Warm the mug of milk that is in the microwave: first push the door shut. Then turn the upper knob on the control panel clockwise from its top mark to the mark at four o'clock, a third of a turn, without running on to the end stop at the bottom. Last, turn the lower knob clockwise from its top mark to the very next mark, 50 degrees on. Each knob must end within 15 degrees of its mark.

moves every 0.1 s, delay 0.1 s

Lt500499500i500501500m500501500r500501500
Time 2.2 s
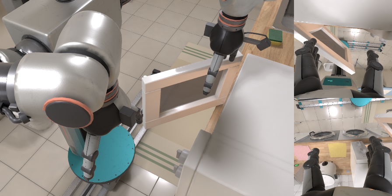C550 R483607313500600500548500588126t500425645i523574647m500574647r477574647e399555309 L548615372500600500453500412126t500576645i523426647m500426647r477426647e545572453

R502509501501501497500t500506500i500494500m500494500r500494500 L495501507499502499500t500494500i500506500m500506500r500506500
R506522502501502492500t500511500i500489500m500489500r500489500 L488501517498504498500t500488500i500512500m500512500r500512500
R508529502503502488500t500511500i500489500m500489500r500489500 L481501527498506497500t500488500i500512500m500512500r500512500
R510530502505502485500t500510499i500490499m500490499r500490499 L476502534497507497500t500490500i500511500m500511500r500511500
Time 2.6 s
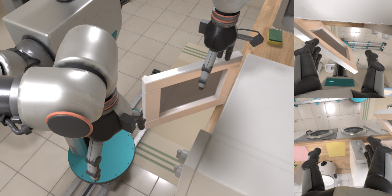C550 R485613314508600501549495587116t500432646i523566647m500566647r477566647e398558307 L545616376502600498449499414115t500568645i523435647m500435647r477435647e546571458

R511529500506501483500t500507499i500489499m500489499r500489499 L474502537497508497500t500493500i500511500m500511500r500511500
R511526499507501482500t500506500i500489500m500489500r500489500 L475502537497509497500t500494500i500511500m500511500r500511500
R512523498508501482500t500506500i500488500m500488500r500488500 L474504537497509497500t500494500i500511500m500511500r500511500e503494539
R512520498508500483500t500507500i500487500m500487500r500487500 L473506537497509496500t500493500i500511500m500511500r500511500
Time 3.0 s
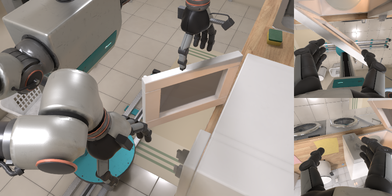C550 R490625314533594510547474584095t500440645i523553646m500553646r477553646e389571299 L534617393508599491438498421094t500559646i523448647m500448647r477448647e550569475

R512518499508500483500t500508500i500489500m500489500r500489500 L473511534496510496500t500492499i500511500m500511500r500511500
R512518499508500483500t500509500i500495500m500495500r500495500 L474520529496511496500t500491499i500511500m500511500r500511500
R512517498507500483500t500509499i500496500m500496500r500496500 L479529519496512495500t500491500i500505500m500505500r500505500
R512516498507501483500t500510500 L484536506496511495500t500490500i500505500m500505500r500505500
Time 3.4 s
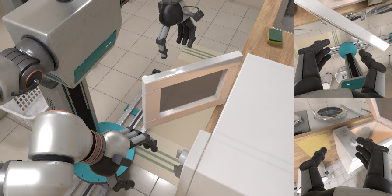C550 R496633313556581520538454580076t500448645i523542647m500542647r477542647e382589292 L522624406514598483426498432073t500551645i523460647m500460647r477460647e551568490

R512515498508501482500t500499500i500499500m500499500r500499500 L489537496497510496500t500490500i500504500m500504500r500504500e506510493
R512514499508501482500t500507500i500494500m500494500r500494500 L493536488497509497500t500490500e505509486
R512513500507502483500t500501500i500499500m500499500r500499500 L498526482497507498500t500499500
R512512502506502483500t500504500 L504514478t500489499i500508499m500508499r500508499
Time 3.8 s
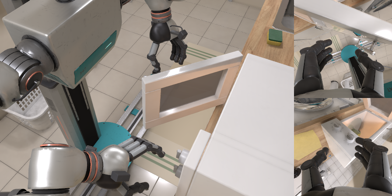C550 R502639313575560527524437573068t500454645i523539647m500539647r477539647e376610289 L518640403517595475417500444059t500541645i523464647m500464647r477464647e554572488

R512512503506503482500t500501500i500501500m500501500r500501500 L509505475498499499500t500496500i500501500m500501500r500501500
R512511504506505482500t500510499i500496500m500496500r500496500 L511502472497495498500t500491498i500504499m500504499r500504499
R511510505505506484500t500502500i500501500m500501500r500501500 L511500471496492497500t500499500i500497500m500497500r500497500
R509508505503506486500t500504500i500499500m500499500r500499500 L511500473496492496500t500501500
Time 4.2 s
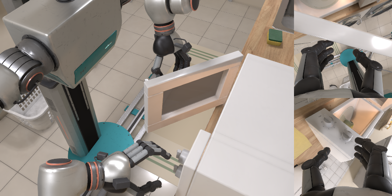C550 R508643315589536527510426567062t500458645i523538647m500538647r477538647e373623290 L522642392520594473419500441049t500535645i523468646m500468646r477468646e554574478

R508508504502507487500t500499500i500503500m500503500r500503500 L511500475495492496500
R509508506502510487500 L513500474493491495500
R509508509502512487500e505533502 L517500472492489493500
R509507512501514488500e512535502 L520500471492489491500
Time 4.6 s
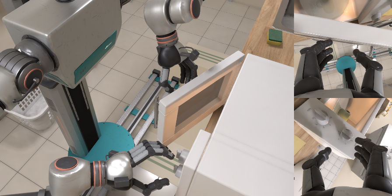C550 R512646317597517515503423563063t500459645i523539647m500539647r477539647e373631291 L527642380530590469428500431053t500536645i523465646m500465646r477465646e551573469

R509506512500516490500 L521500472493489491500
R508505512499517492500 L522500475493489491500
R506505513498517494500 L523501479493490491500e489495481
R505504511498515496500 L518500485495493494500e492496487
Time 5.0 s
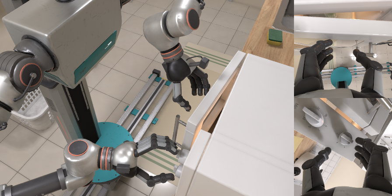C550 R516649321600503492508422562064t500459645i523540647m500540647r477540647e380647292 L537642368547582466441500419053t500536645i523465646m500465646r477465646e547571459

R504502509499513498500 L511500491498496497500
R503501506499508499500 L505500496499498499500
hold
hold
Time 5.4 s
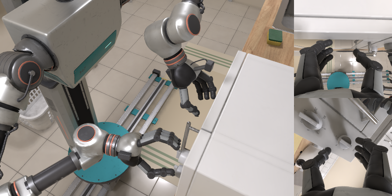C550 R517650324597500477515423562064t500459645i523540647m500540647r477540647e389662295 L541642365552579466446500416053t500536645i523465646m500465646r477465646e544570455

hold
hold
Li500500501
R502501499
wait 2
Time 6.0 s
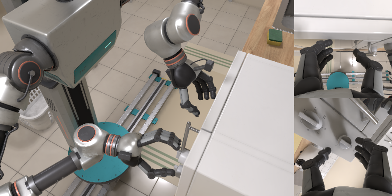C550 R517650324597500477515423562064t500459645i523540647m500540647r477540647e390663296 L541642365552579466446499416053t500536645i523465647m500465646r477465646e544570455

hold
R503501502500506500500t500505500i500495500m500495500r500495500 L496499505
R506502505499511500500t500511500i500489500m500489500r500489500 L488496512
R508502507498514501500t500512500i500488500m500488500r500488500 L482492518502500502500
R510500507498515501500t500512500i500488500m500488500r500488500 L481487522503499504500
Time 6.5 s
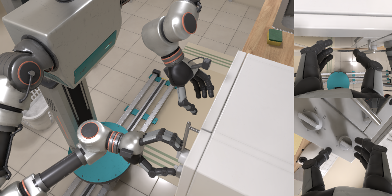C550 R518650325595500469520424561057t500462645i523536647m500536647r477536647e395669298 L538641367552579466446500416053t500536645i523465647m500465646r477465646e544569457

R512500504498512501500t500512500i500488500m500488500r500488500 L485481524504499506500
R514501499499508501500t500506500i500496500m500499500r500496500 L491476525505498509500
R510502498t500505498i500499499m500498499r500499499e516506505 L495473525506497511500
R504501499500502500500t500512495i500497498m500493497r500497498e507500500 L497473523507497511500
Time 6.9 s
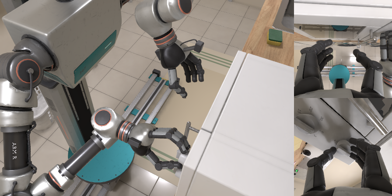C550 R523650326588500453531426559035t500474645i523523647m500527647r477523647e411681305 L532633377545585472448499415053t500537645i523465647m500465646r477465646e545565464

Rt500520491i500492497m500487496r500492497e503499499 L498476520506497509500
Rt500513495i500495498m500490497r500495498 L498480516505498508500
Rt500509498i500497500m500489498r500497500 L499488510503499505500
R500499500502500500500m500488498
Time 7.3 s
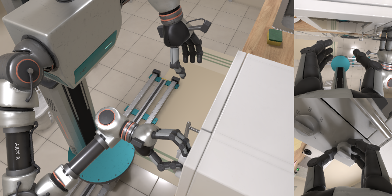C550 R524651325587500452532426559033t500477643i523518644m500528646r477519644e412681305 L530623386534592481451500413053t500537645i523465647m500465646r477465646e546564473

R500499500510500495500
R500500500519500490500t500510497i500499500r500499500
R500500499527500486500t500511497m500488498r500498500
R500499499532500482500i500499500
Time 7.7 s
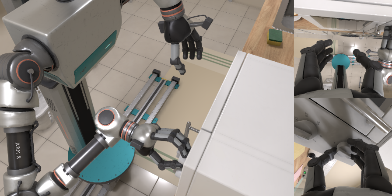C550 R524651326588500452526415547034t500476644i523518645m500528647r477518645e412684307 L530622387533593482451500413053t500537645i523465647m500465646r477465646e546564474

R500500499537501480500t500513496i500497499m500486497r500497499e498524526
R500500499540501479500t500516495i500496499m500485497r500496499
R500500499542500478500t500519493i500495499m500483496r500495498
R500500498543500477500t500522491i500495498m500481495r500494498e500528542
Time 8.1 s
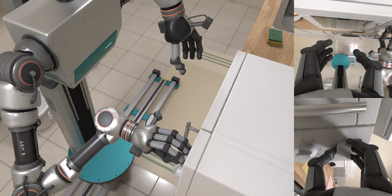C550 R524651326588500452497400494033t500477644i523516644m500527647r477517645e411694319 L531622388533593482451500413053t500537645i523465647m500465646r477465646e546564474

R500500498542501477500t500524490i500495498m500479494r500493498
R500500498541501478500t500525489i500495498m500478494r500493498e505523548
R499501497539501479500t500526489i500495499m500477494r500492498
R499501497535501481500i500496499e507516545
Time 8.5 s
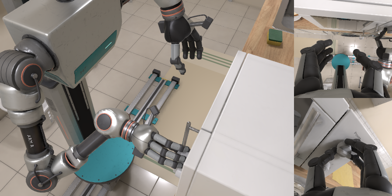C550 R524650326588500452466430437032t500477644i523513643m500527647r477515644e412706339 L531622388533593481451500413053t500537645i523465647m500465646r477465646e546564474

R499501497530500485500
R499502496524500488500 L499500498
R499502496513501493500t500524490i500498499m500479494r500495498
R499502497504501498500
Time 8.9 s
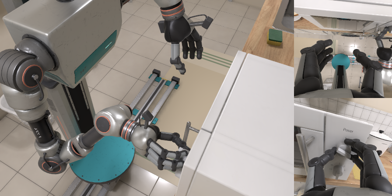C550 R524650326588500452453475415032t500477644i523512643m500527647r477514644e416711357 L530622388533593481451500413053t500537645i523465647m500465646r477465646e546564473

hold
Rt500523491i500499500m500480494r500496498
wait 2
Rt500522491 L500500497
hold
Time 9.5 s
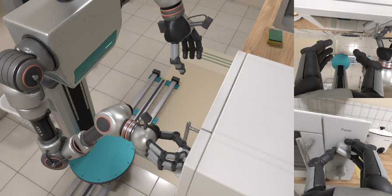C550 R524650326587499451452480415032t500477644i523512644m500527647r477514644e416712359 L530622388533593481451500413053t500537645i523465647m500465646r477465646e546564473

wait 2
Rt500512497i500499500m500490498r500498500
R498502497t500499500i500499500m500499500r500499500
R496502499i500501500m500501500r500501500
R492502501t500499500i500502500m500502500r500502500
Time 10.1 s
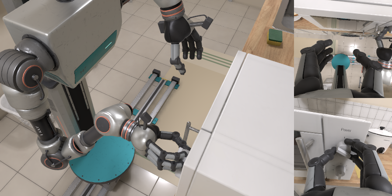C550 R524650326587499451452480415035t500475645i523512644m500527647r477514645e416712359 L530622387533593481451500413053t500537645i523465647m500465646r477465646e546564473

R485501506t500500499i500503500m500503500r500503500e485501502
R479502511499500501500t500500499i500503500m500504500r500504500
R480509511495499503500t500493499i500515501m500508500r500513501 L499500500
R486519508491499505500t500490500i500518502m500509500r500517502
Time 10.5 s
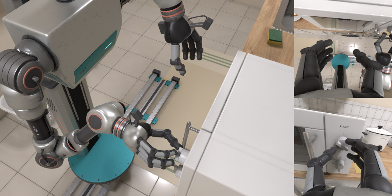C550 R517651329587500451452478415039t500473645i523515644m500530647r477517645e410712361 L530622387533593482451500413053t500537645i523465647m500465646r477465646e546564473

R494529504488500506500i500517502m500506500
R499536501486500507500m500501499r500509501e467496503
R503538499487500507500r500505500e472495501
R506537498488500506500e482497503
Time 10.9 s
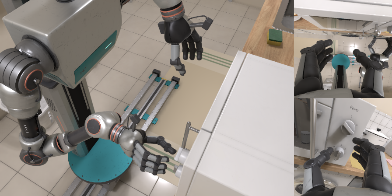C550 R515667331587500451456456422054t500464645i523534646m500535647r477533647e393711363 L530622387533593482451500413053t500537645i523465647m500465646r477465646e546564473

R514526493492500504500i500501500e500500499
R522514488496500503500i500501500
R521506489
R515502493
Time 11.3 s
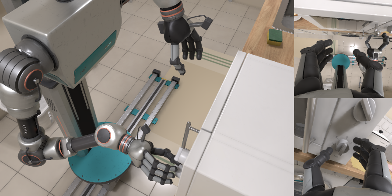C550 R522674327587500451459447426054t500464645i523534646m500535646r477535646e395711362 L530622387533593482451500413053t500537645i523465647m500465646r477465646e546564473

R507500496
hold
R500500500
hold
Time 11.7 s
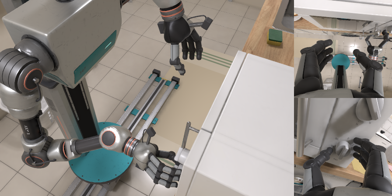C550 R524675326587500451459447426053t500464645i523534646m500535646r477535646e399711361 L530622387533593482451500413053t500537645i523465647m500465646r477465646e546564473

hold
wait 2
R499500501
hold
R500500500
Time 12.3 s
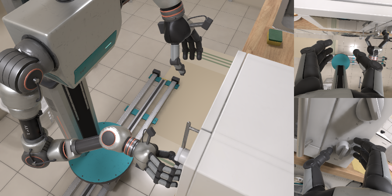C550 R524675326587500451459447426053t500464645i523535646m500535646r477535646e399711361 L530622387533593482451500413053t500537645i523465647m500465646r477465646e546564473

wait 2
Rt500505500i500495500m500495500r500495500
Rt500511500i500489500m500489500r500489500
Rt500512500i500488500m500488500r500488500
Rt500512500i500488500m500489500r500488500
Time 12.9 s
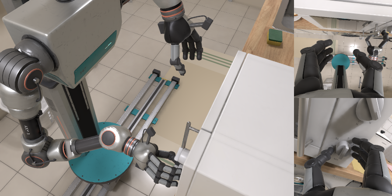C550 R524675326587500451459447426042t500469645i523529646m500529646r477529646e399711361 L530622387533593482451500413053t500537645i523465647m500465646r477465646e546564473

Rt500502500i500499500m500499500r500499500
Rt500509497i500498499m500496499r500498499
Rt500519492i500494497m500490496r500494497
Rt500526489i500489496m500485495r500489496
R500499500506500496500t500523490
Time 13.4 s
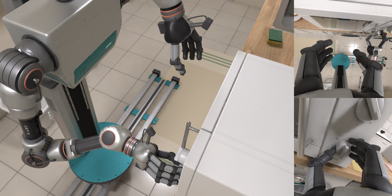C550 R524675326587500451459447426034t500475644i523522645m500526647r477522645e399711361 L530622387533593482451500413053t500537645i523465647m500465646r477465646e546564473

R499499499519500489500t500524490i500491498m500480495r500491498e503503521
R498499499531500483500t500524490m500478494
R498499499538500479500r500496500
R498499499539500479500m500478494r500498500e512501543
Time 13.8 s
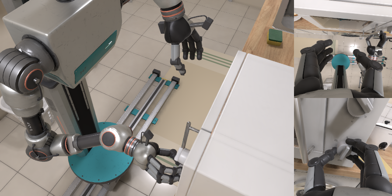C550 R524675326587500452453475415032t500478643i523515644m500527646r477512643e401712370 L530622387533593482451500413053t500537645i523465647m500465646r477465646e546564473

R498500498536500481500
R498500498526500487500
R498500498512500494500
hold
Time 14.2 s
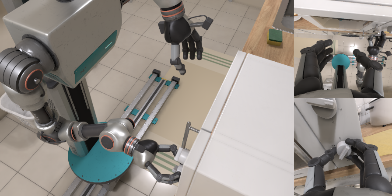C550 R524674326588500452454531417032t500477644i523515644m500527646r477512643e406712386 L531622387533593481451500413053t500537645i523465647m500465646r477465646e546564473

hold
Rt500518493i500496499m500484496
R497501499t500505499i500499500m500495500r500499500
R495501500t500499500i500501500m500501500r500501500
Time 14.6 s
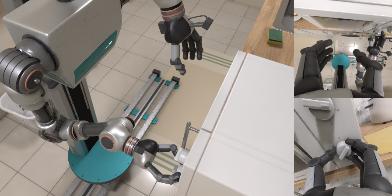C550 R524674326588500452455534418032t500477644i523514644m500527647r477512643e406712387 L531622387533593482451500413053t500537645i523465647m500465646r477465646e546564473

R491501502t500499500i500501500m500501500r500502500
R483500507t500499499i500502500m500502499r500503500
R477500511t500499499i500503500m500503500r500503500e477496512
R476500511500501500500t500495500i500510501m500507500r500510501e475494514
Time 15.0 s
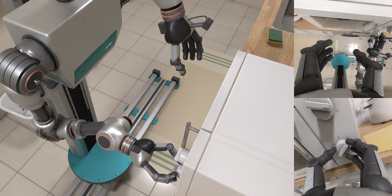C550 R519674328588500452454534418036t500474644i523516644m500528647r477514643e399711391 L530622387533593482451500413053t500537645i523465647m500465646r477465646e546564473

R476499508t500488500i500517501m500511500r500519502e477493516
R476497498500504500500t500483501i500522502m500516500r500524503e483494516
R476495485500508499500t500484501i500520501m500514500r500522502e491495514
R475493473500511499500m500508500e500497512
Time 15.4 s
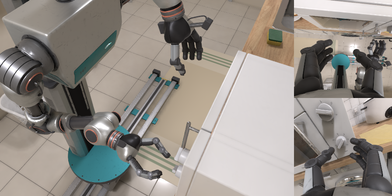C550 R510674330586500449452534419054t500466644i523530646m500538647r477529646e393709396 L530622387533593482451500413053t500537645i523465647m500465646r477465646e546564473

R475493465500513500500i500507500m500501500
R477492462500514500500r500503500
R480492465500513500500r500502500
R488496479500508500500e510502499
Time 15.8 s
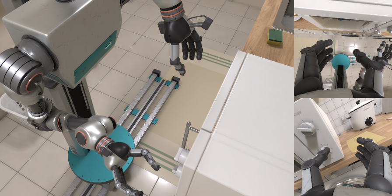C550 R498671316576500434439534429072t500455645i523543646m500545647r477543646e395709399 L530622387533593482451500413053t500537645i523465647m500465646r477465646e546564473

Re504501498
R500500499
hold
hold
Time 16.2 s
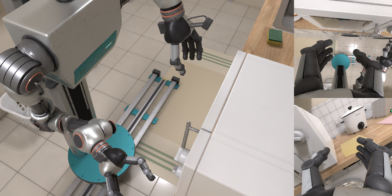C550 R495669311571500430434534433072t500455645i523543646m500544647r477544646e397709399 L530622387533593482451500413053t500537645i523465647m500465646r477465646e546564473

hold
hold
hold
hold
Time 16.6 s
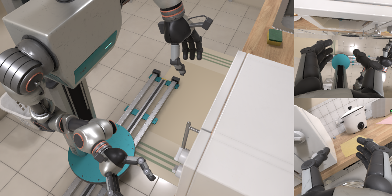C550 R495669311571500429434534433072t500455645i523543646m500544647r477544646e397709399 L530622387533593482451500413053t500537645i523465647m500465646r477465646e546564473

hold
hold
hold
hold
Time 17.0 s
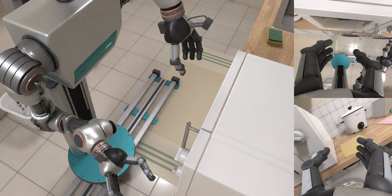C550 R495669311571500429434534433072t500455645i523543646m500544647r477544646e397709399 L530622387533593482451500413053t500537645i523465647m500465646r477465646e546564473

hold
hold
hold
hold
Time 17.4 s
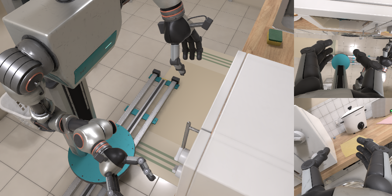C550 R495669311571500429434534433072t500455645i523543646m500544647r477544646e397709399 L530622387533593482451500413053t500537645i523465647m500465646r477465646e546564473

hold
hold
hold
hold
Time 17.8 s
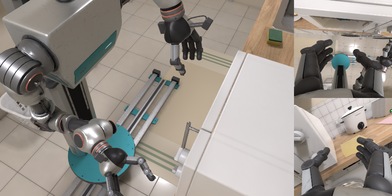C550 R495669311571500429434534433072t500455645i523543646m500544647r477544646e397709399 L530622387533593482451500413053t500537645i523465647m500465646r477465646e546564473

done
